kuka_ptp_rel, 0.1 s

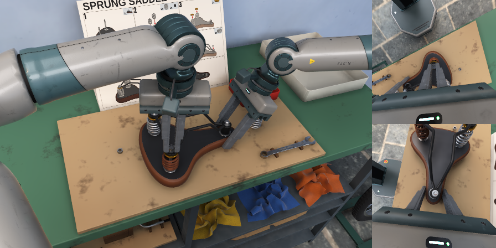R joints 109 45 -113 109 -66 56 -35, 578 -142 34, 0 42 -91, 100 0 0, 54. L joints 107 21 -89 107 108 -92 -112, 519 30 130, 0 0 -100, 32 95 0, 12. Torso joints 590. Base. Camera 109 207 676, 61 -31 -73, -38 -92 8

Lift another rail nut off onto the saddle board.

R: GRIP(44.1)
L: PTP_REL {A1 0.98, A2 0.03, A3 -1.31, A4 0.03, A5 0.61, A6 1.19, A7 11.57}
L: GRIP(0.0)
